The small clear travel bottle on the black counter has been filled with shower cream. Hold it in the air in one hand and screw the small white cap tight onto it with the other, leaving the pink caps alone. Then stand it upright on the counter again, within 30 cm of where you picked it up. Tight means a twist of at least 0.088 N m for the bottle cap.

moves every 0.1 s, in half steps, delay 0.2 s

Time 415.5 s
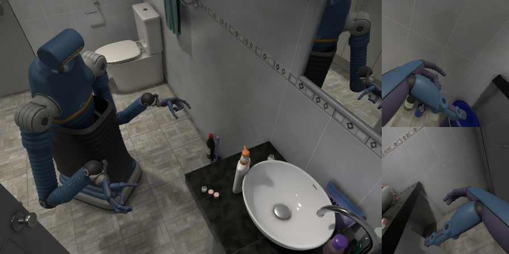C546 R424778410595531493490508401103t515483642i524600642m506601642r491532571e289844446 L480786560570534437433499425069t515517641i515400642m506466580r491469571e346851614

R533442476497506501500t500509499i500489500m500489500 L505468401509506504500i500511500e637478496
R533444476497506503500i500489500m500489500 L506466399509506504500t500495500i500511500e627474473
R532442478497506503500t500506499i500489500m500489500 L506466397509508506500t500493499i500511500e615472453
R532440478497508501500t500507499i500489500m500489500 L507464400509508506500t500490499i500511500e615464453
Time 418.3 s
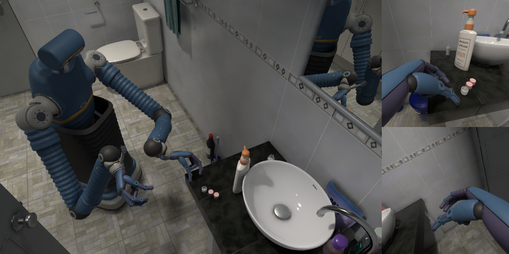C546 R449740391590534474473500404041t515513644i523570642m507570642r491532571e344826423 L497766428547567442418510444026t516489644i515430642m506465580r491469571e447790555

L499498504
hold
hold
R499492504 L499492504
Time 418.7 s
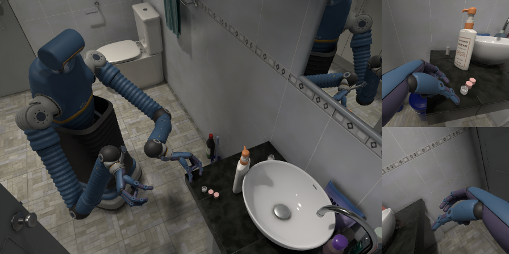C546 R449739391590534474473500404041t515513644i523570642m507570642r491532571e344826423 L498767428547566442418510444026t516489644i515430642m506465580r491469571e447790555

hold
L499494504
R499496504
hold
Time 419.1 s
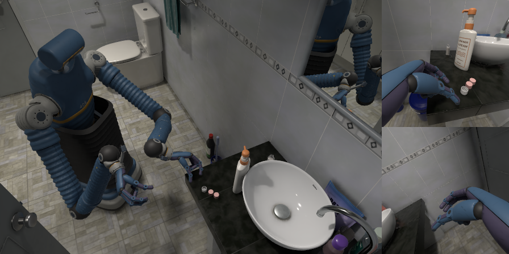C546 R449739391590534474473500404041t515513644i523570642m507570642r491532571e344826423 L497766428547566442418510444026t516489644i515430642m506465580r491469571e447790555

L499496502i500501500
L507502494t499496500i500504499m501501499r500500499
L512506485t499499500i500501500m500501501
L520512476t499497500i500502499m500501500e509478488
L525514469t499496501i500503500m500501498r500499497e521464491
L524514471t499499500i500500501m500501500r500500501e515468489
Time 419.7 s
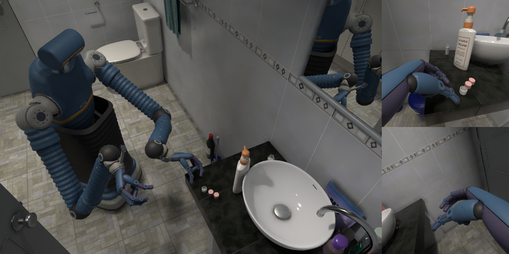C546 R449739391590534474473500404041t515513644i523570642m507570642r491532571e344826423 L499767427547566442418510444024t516487644i515432642m506465580r491469570e447790554

L521516474t499496501i500503500m501501499r500500499e509472488
L517514479t499500499i500498500m500501501r500501502e510474491
L512512485r500500501e509478493
L508512490m500501501e509484495
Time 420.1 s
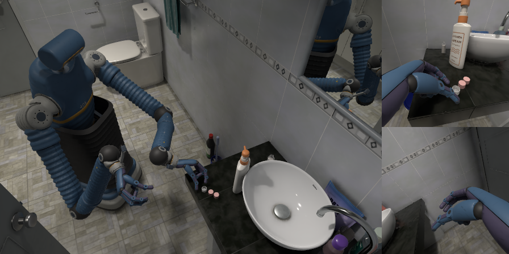C546 R449739391590534474473500404041t515513644i523570642m507570642r491532571e344826423 L504771421548567442418511444022t516486645i515433642m506465579r491468569e450783552

L507504492t499499500e508482497
Le503490497
L500498500
hold
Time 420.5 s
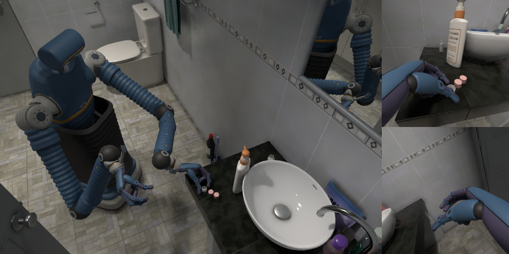C546 R449739391590534474473500404041t515513644i523570642m507570642r491532571e344826423 L507774417548566442418511444023t516486644i515432642m506464580r491469571e453778552

Lt499498500i500501500
Lt499495500i500504500
hold
Lt499495500i500504500
Lt499495500i500504500
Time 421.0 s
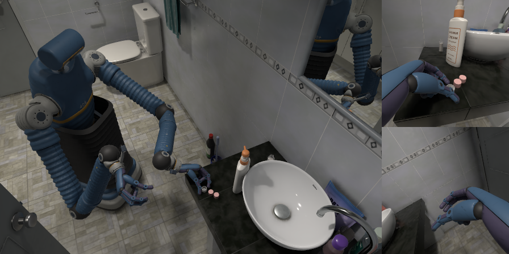C546 R449739391590534474473500404041t515513644i523570642m507570642r491532571e344826423 L507775417547566442418510444022t516486644i515433642m506465580r491469571e453778552

Lt499495500i500504500
Lt499495500i500505500
Lt499495500i500505500
Lt499500500i500501500
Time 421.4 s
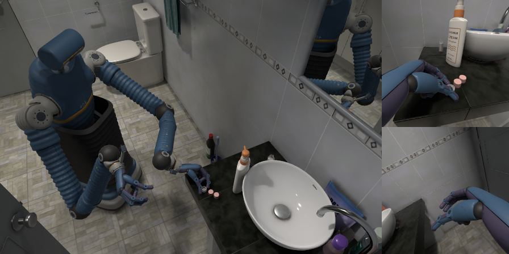C546 R449739391590534474473500404041t515513644i523570642m507570642r491532571e344826423 L507775417547566442418510444014t516481645i515438642m506464580r491469571e453778552

Lt498496500i500504498m500501500r500500499
Lt499491501i501508497m500501497r500500496
Lt499487500i501510496m500500496
Li501509497r500500496
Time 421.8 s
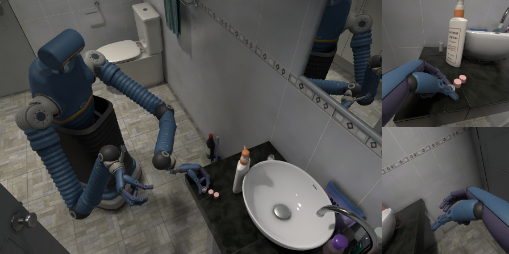C546 R449739391590534474473500404041t515513644i523570642m507570642r491532571e344826423 L507775417547566442418510444013t516481645i515440642m506465580r491468570e453778552

Lm501500496r500499496
Li501510497m501500496
Lr500499496
Lm500500496r500499497
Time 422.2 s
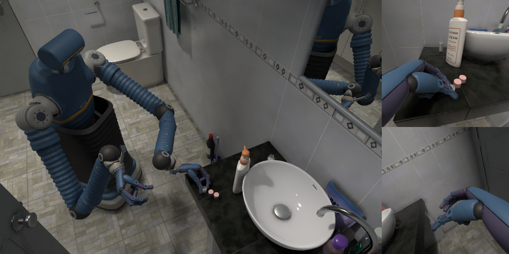C546 R449739391590534474473500404041t515513644i523570642m507570642r491532571e344826423 L507775417547566442418510444011t516478645i515440642m506464577r491468565e453778552

hold
Lt500492500m500500496r500499497
hold
Lm500500496r500499497
hold
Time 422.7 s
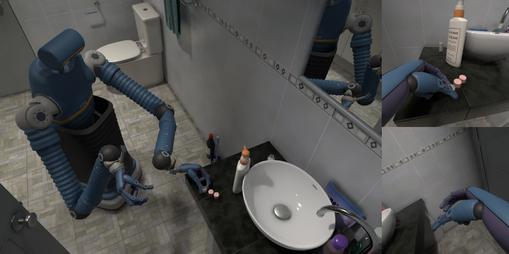C546 R449739391590534474473500404041t515513644i523570642m507570642r491532571e344826423 L507775417547566442418510444011t516477644i515440642m506463574r491466560e453778552

Lm500500496r499498499
hold
L499494502m501500496
hold
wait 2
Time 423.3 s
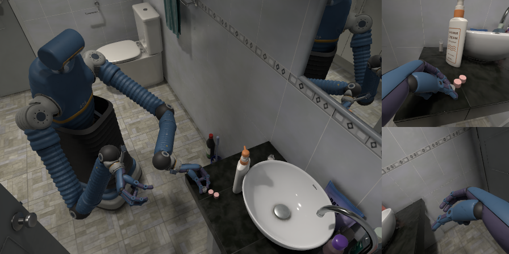C546 R449739391590534474473500404041t515513644i523570642m507570642r491532571e344826423 L507775417547566442418510444011t517477644i515440642m506463570r490464558e453778552

L498486506
L494474509
L491456512
R500496504 L490446515e511480500
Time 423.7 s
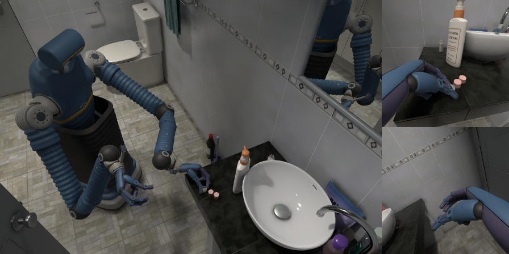C546 R449739391590534474473500404041t515513644i523570642m507570642r491532571e344826423 L507774417547566442418510444011t517477645i515440642m507463570r490464558e453777552

R509498514501496498500 L494442521497500503500e513482505
R521502528501490496500 L497446529493500506500e510492513
R538510545500484494500 L506460539489500513500e506508522
R550512558501480492500 L515472549482500519500e504520534
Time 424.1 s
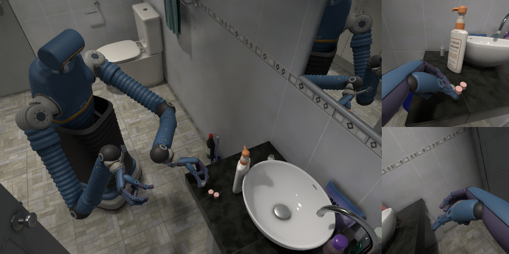C546 R450739392591534475474501404042t515513644i523570642m507570642r491532571e345826423 L505764420547566442418509444011t517477645i515440642m507463570r490464558e455774553

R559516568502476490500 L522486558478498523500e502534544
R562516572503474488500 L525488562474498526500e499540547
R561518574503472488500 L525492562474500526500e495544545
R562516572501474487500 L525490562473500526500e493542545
